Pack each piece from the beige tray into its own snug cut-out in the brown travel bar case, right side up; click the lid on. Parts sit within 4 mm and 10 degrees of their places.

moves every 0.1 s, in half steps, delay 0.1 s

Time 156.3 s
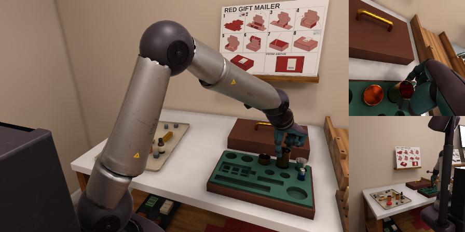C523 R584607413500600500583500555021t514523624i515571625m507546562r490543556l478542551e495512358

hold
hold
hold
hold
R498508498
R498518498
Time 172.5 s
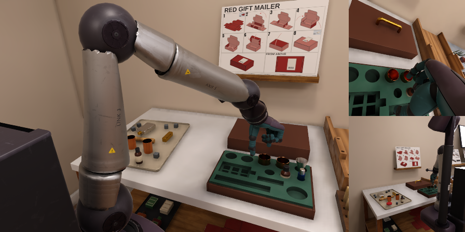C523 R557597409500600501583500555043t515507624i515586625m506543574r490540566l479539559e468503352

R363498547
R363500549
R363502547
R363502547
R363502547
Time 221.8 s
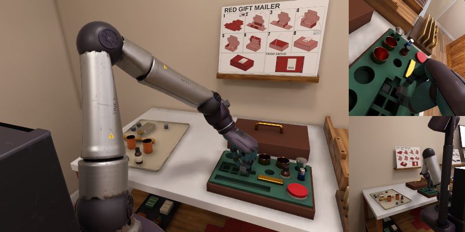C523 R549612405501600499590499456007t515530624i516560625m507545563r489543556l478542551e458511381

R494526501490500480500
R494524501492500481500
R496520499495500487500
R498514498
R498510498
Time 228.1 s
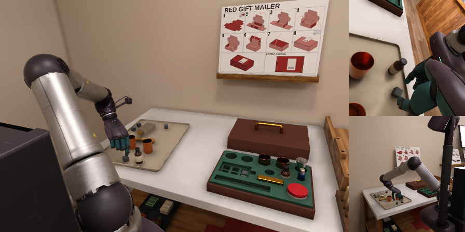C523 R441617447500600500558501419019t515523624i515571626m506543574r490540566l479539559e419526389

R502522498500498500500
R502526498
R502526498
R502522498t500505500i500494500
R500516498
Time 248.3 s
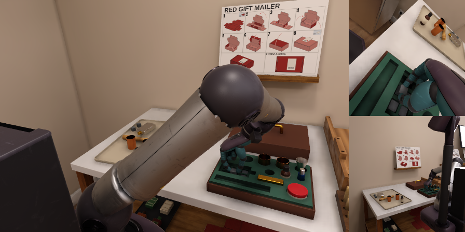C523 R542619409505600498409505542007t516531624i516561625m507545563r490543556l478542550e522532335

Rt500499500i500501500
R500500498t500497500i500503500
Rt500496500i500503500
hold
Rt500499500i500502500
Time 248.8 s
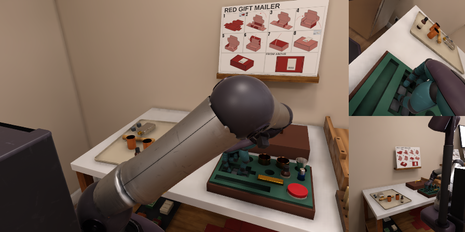C523 R542620409500600500409500542012t515528625i515564626m507545563r490543556l478542550e523533334

hold
Rt500497500i499505500m500500502r500499502l500499501
R498494498t500497500i499506500m500499505r500497503l501497503
R498490498m500498507r500498506l500499504
R498484498i500501500m499499507r500499504l500499503
R498480498m499500502r500500503l501500505
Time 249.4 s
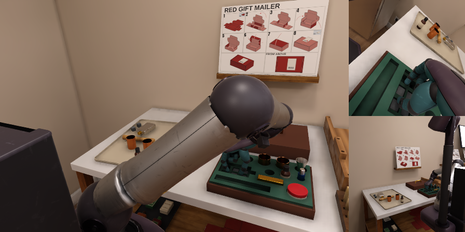C523 R542619409500600500409500542018t515524624i515571626m507543569r490540560l478540554e523533334

R498484498m500500502r500500502l501499504
Ri500499500m500500502r500500502l501500504
Rr500500502l500500502
Ri500499500m500500502r500500502
Rm500500502r500500502
hold
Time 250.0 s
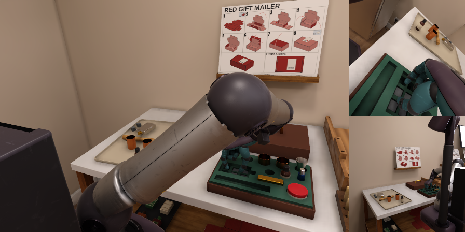C523 R542617409500600500409500542017t515524624i515570626m506543574r490540565l479539559e522532334

R498492500
R498480500
R493462504500506500500
R484444511500514500500
R467438529500526500500t500499500i500501500
R446440554500536500500
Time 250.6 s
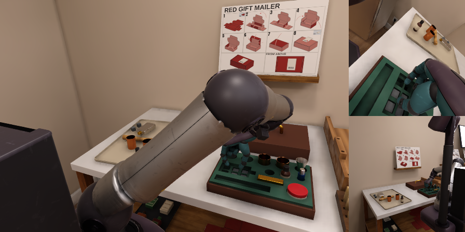C523 R541611410500600500411500546017t515524624i515570626m506543574r490540566l479539559e518528334

R426452575500544502500
R412468588500548502500
R405480593500550500500
R403490594502550500500
R403494596502550500500
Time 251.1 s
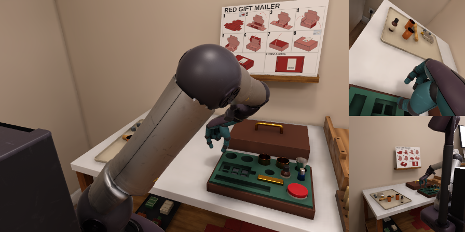C523 R526603426500600499429500570019t515523624i515571626m506543574r490540566l479539559e507518338

R403498596502552500500
R403500596502552500500
R403500596502552500500
R403500596502552500500
R403500596502552500500
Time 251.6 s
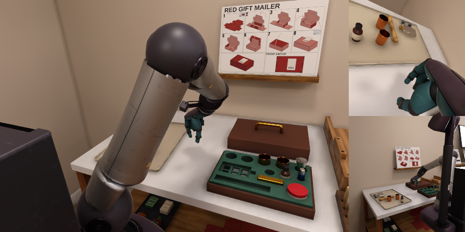C523 R507603445500600500458500591019t515523624i515571626m506543574r490540566l479539559e496511348

R403500596502550500500
R403500596502550500500
R403498596502550500500e428488576
R402498598502552500500e430496578
R403496596502550500500e433502579
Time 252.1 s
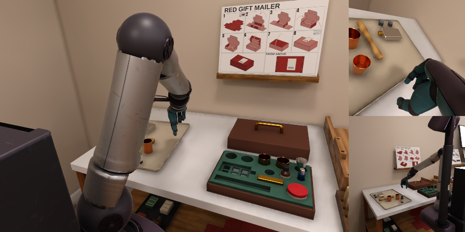C523 R488604464499600499492501600019t515523624i515571626m506543574r490540566l479539559e482508363

R407496593502550500500e429508580
R409496592502548498500
R409498592502548498500
R407498595502550498500
R405498595502552498500
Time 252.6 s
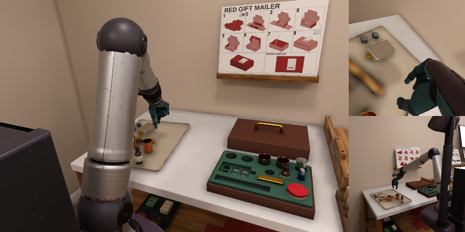C523 R470604483499600500525501597019t515523624i515571626m506543574r490540566l479539559e467511379

R405500595502552498500
R405502595502552500500
R405506595502552500500
R405512595502552500500
R410522590500550498500
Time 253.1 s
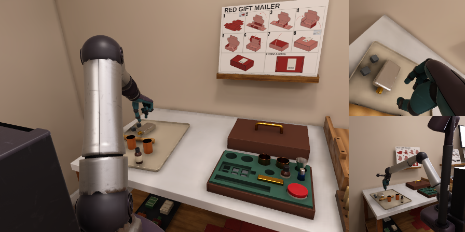C523 R451604503499600500558501582019t515523624i515571626m506543574r490540566l479539559e449522398

R420536580500546500500
R437548560500538500500
R459554537502526500500
R479550517
R493538506502506500500
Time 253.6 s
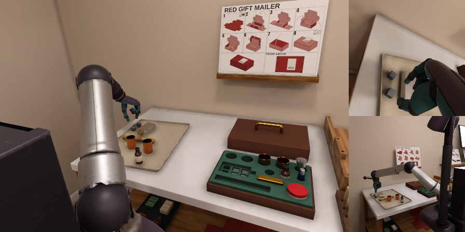C523 R437613517500600500578500563019t515523624i515571626m506543574r490540566l479539559e438540413

R500524500
hold
hold
hold
hold
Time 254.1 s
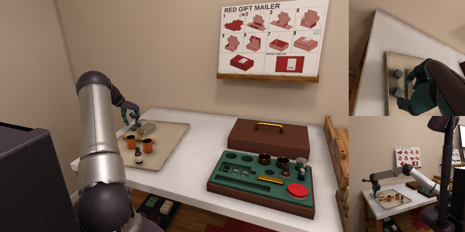C523 R437617517500600500579500562019t515523624i515571626m506543574r490540566l479539559e437542414

hold
hold
R503498495
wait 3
R502498498
hold
hold
R502504498500502500500e506506507
R504512497500504500500
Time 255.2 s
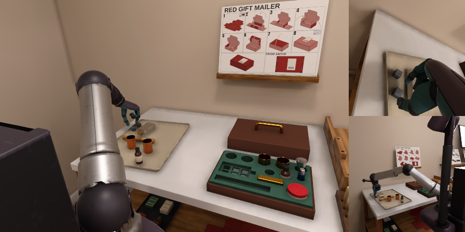C523 R437617517500600500579500562019t515523624i515571626m506543574r490540566l479539559e437542414

R504522497
R502526498500504500500
R500524498
R500520498t500506500i500494500
R502514498
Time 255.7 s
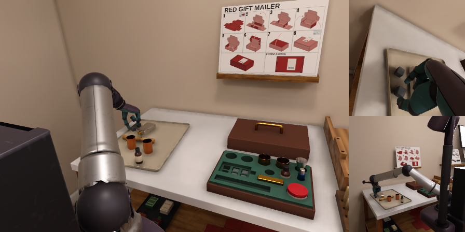C523 R437622517500600500580500560017t515524625i515570626m506543574r490540566l479539559e438544415

R501510496i500494500
Rt500505500i501493500
Rt500504500i501493500
Rt500504500i501493500
Rt500503499i500495498
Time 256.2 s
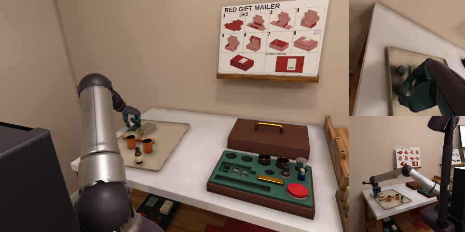C523 R437623517500600500580500560007t515530625i516562627m506543574r490540566l479539559e437544415

Rt501508498i501492497m500500498r500500498l500500498
Rt501513496i502488495m500500497r500500497
Ri502489496m500500497l501500497
Rt501514496i502488496m500500497r500500497
R502490498t501513496m500500497r500500497l501501498
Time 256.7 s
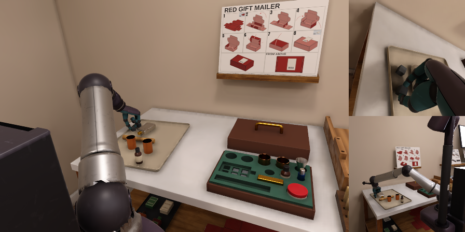C523 R437623517500600500580500560006t515531624i516561625m506543571r491540562l479539556e437544415

R502478498m500500497l500500498
R503454495500502500500m500500497r500500497l500500498
R508428490500506500500
R523412475500514500500t501512497m500500497r500501497l500501498
R546406454500520500500
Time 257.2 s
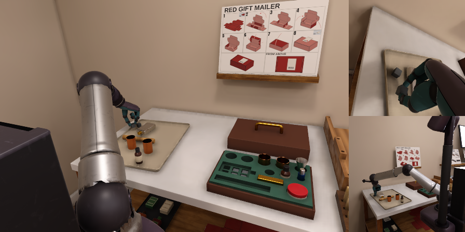C523 R438614516500600500582500558006t515531624i516561625m507543566r491540558l479540553e438541413

R571420430500526500500m500500497l500501498
R590438412500530500500m500501498r499501499
R602458399500532500500
R605474395500532500500
R608484392500532500500m500501499r500502499l500501499
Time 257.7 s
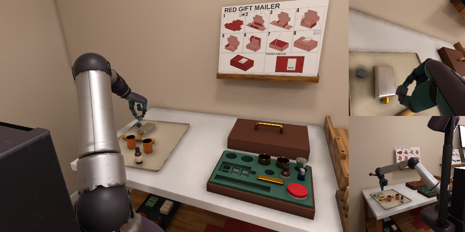C523 R455603500500600501591500541006t515531624i516561625m507544563r490541557l478541552e443525401

R610490389498532500500
R610494389498532500500e534450438
R610494389498532500500e535456440
R610494391500534500500e533462442
R610494391500534500500
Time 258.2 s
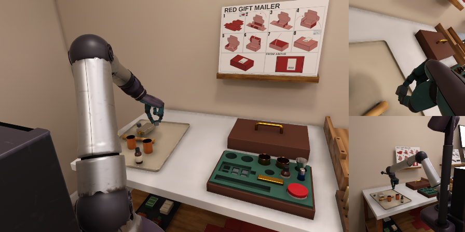C523 R477601478499600501598500519007t515531624i516561625m507545563r490543556l478542551e450515388

R608494390500532500500
R610496389498532500500
R608496390498532500500
R610496391498534498500
R608494392498532498500
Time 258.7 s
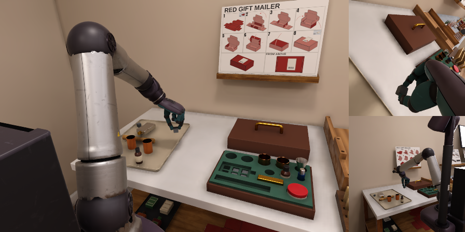C523 R498601457499600501600501497007t515531624i516561625m507545563r490543556l478542551e455509377

R610494391500532498500t502513496
R610496389500532500500
R610496389500532500500
R608500392500532500500
R608506392500532500500
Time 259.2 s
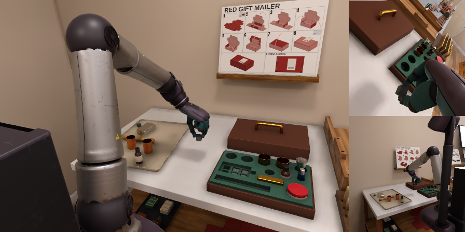C523 R520600436500600501597500475007t515531624i516561626m507545563r490543556l478542551e458506370

R602518399500532500500
R589530408500530500500
R569542429498524500500
R544550454500516500500
R521548475
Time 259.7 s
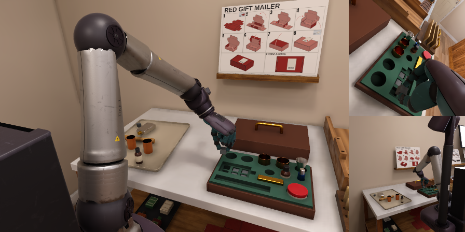C523 R537606419499600500590501457007t516531624i516561626m507545563r490543556l478542551e462507371

R508536488
R503520495
R501510496
hold
hold
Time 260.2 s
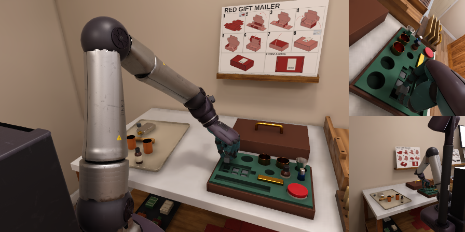C523 R538611418499600501590501456007t516531624i516561626m507545563r490543556l478542551e463508374

hold
hold
hold
hold
R498500500
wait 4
R503508495504500507500
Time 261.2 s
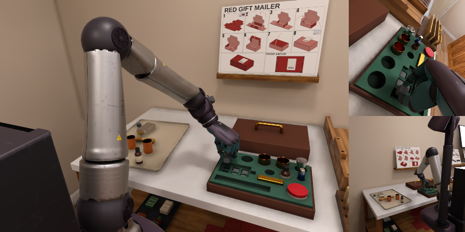C523 R538612419499600501590501456007t516531624i516561626m507545563r490543556l478542551e463508375

R505518493507500513500
R507524493508500519500
R507526493510500520500
R505522495510500516500
R505518495507500513500
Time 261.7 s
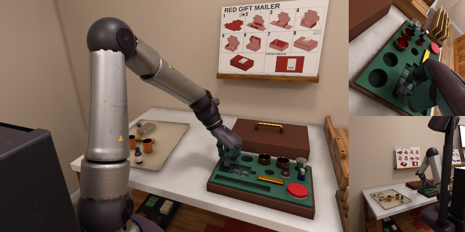C523 R539616418489599506589513456007t516531624i516561626m507545563r490543556l478542551e467509375

R504514497
R504512497
hold
hold
R500500498
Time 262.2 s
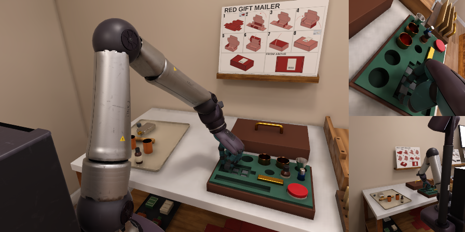C523 R539618418486599507589516457007t516531624i516561626m507545563r490543556l478542551e468509376

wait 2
R496496501496500491500
R494494501492500483500t502509498i501491498
R494494501492500483500t500503499i500497499
Rt500499500i500501500
Rt500497500i500503500
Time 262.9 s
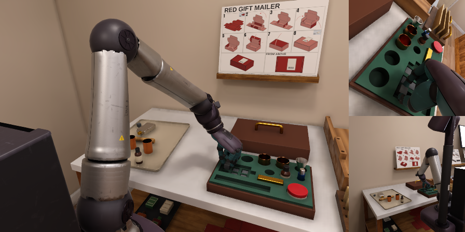C523 R539618418493600504590508456008t516531624i516562626m507545563r490543556l478542551e466510377

Rt500496500i500503500
hold
Rt500496500
hold
Rt499492501i500504500m500499502r500499501l500499501
R498496498t499492501m500499505r500499502
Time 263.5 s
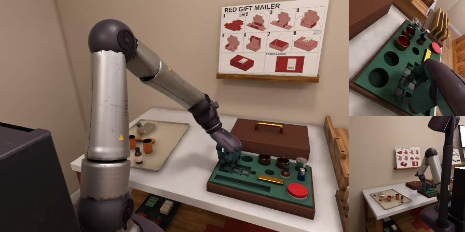C523 R539618418494600503590507456011t516529624i516566626m507545563r490543556l478542551e466510377

R498494498t499491501m500500506r500498506l501498505
R498492498t499490501m500500506r500499504l501499504
R500494498t500498500m500500506r500499507l501498504
Rt500503500m500500502l501498503
Rm499500502r500499503
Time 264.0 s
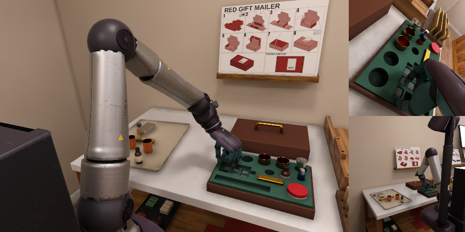C523 R539617418494600503590507456021t515520625i516570626m507544572r490541563l479539556e465509376

Rt500503500m499500502r500500502l500500502
hold
R500492498
R500480498m500500501l500501501
R495462505500492498500
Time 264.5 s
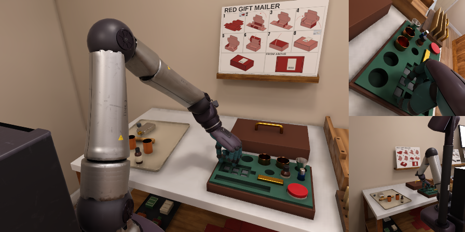C523 R539616418494600503590507456018t515524625i516570626m506544574r490541566l479538559e465509376

R485444515500480498500
R470440533500466498500t500501500i499498500
R455446550500456498500
R444460565500450498500
R435472573500448498500
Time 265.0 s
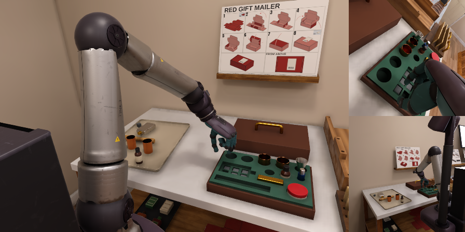C523 R533606425494600502597506477016t515525625i515568626m506544574r490541566l479539560e462506368

R432482575500448498500i500500499
R430488576502448498500
R430494578502448498500
R430496578502448498500
R430498578502448498500
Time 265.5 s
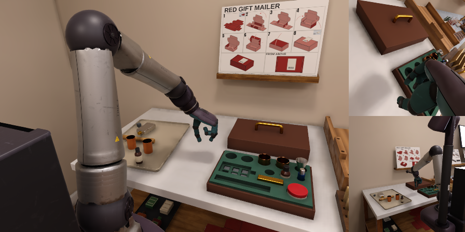C523 R519603441496600500599504512016t515525625i515568625m506544574r490541566l479539560e460505366

R430500578502446498500
R430500578502446498500
R430500578502446498500
R430498578504448497500
R430498576504448497500
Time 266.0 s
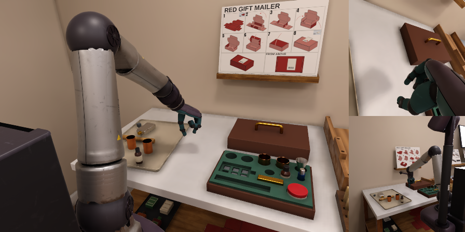C523 R505604457498600499588502548016t515525625i515568625m506544574r490541566l479539560e459506369

R430498578504448499500
R432498577502448500500
R432500575502448500500
R432500575502448500500
R432498575504448499500
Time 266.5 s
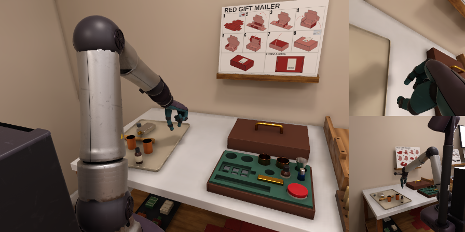C523 R491604473499600499565501576016t515525625i515568625m506544574r490541566l479539560e461508374

R432500577502448500500
R432498577502448500500
R432500577502446500500
R432498577502446502500e548528545
R432498577502448502500e553534550
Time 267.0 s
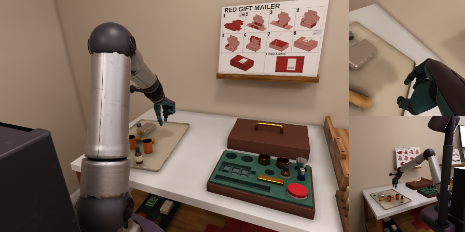C523 R477604489500600500534500594016t515525625i515568625m506544574r490541566l479539560e466512382

R432498577502448502500
R432498577502448502500
R432498577502448502500
R432500577500448502500
R432500575502448500500
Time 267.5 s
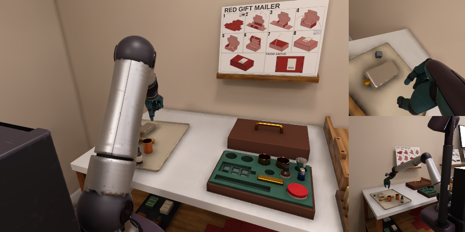C523 R463604505500600500498500600016t515525625i515568625m506544574r490541566l479539560e476521394

R434502575502448500500
R432506575502448500500
R432512577500448502500
R436522575500448502500
R441534569500448502500
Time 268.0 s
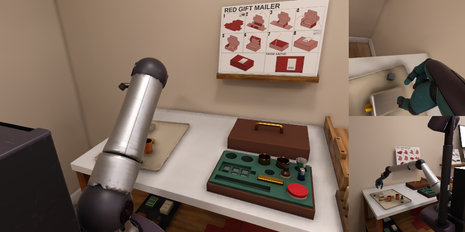C523 R450606520500600500463500593016t515525625i515568625m506544574r490541566l479539560e480539410

R452546555502454502500
R468554535502468500500
R483550518502482500500
R493538506
R498522500
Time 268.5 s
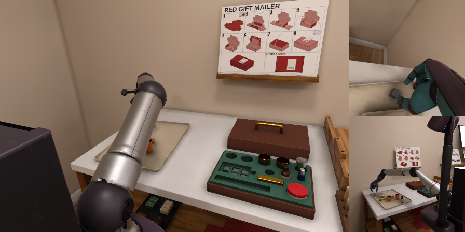C523 R443615528500600500443500582016t515525625i515568625m506544574r490541566l479539560e477555421

hold
hold
hold
hold
R501506496500498500500
R501514496500496500500
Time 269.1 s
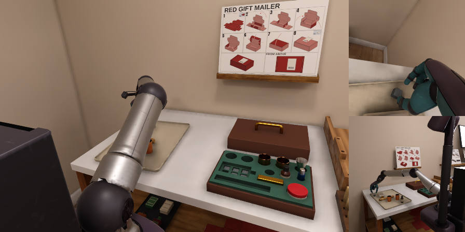C523 R443617528500600500443500582016t515525625i515568625m506544574r490541566l479539560e477555421

R501522496500494500500
R501526496
R502524498
R502520498t500506500i500496500
R502514498
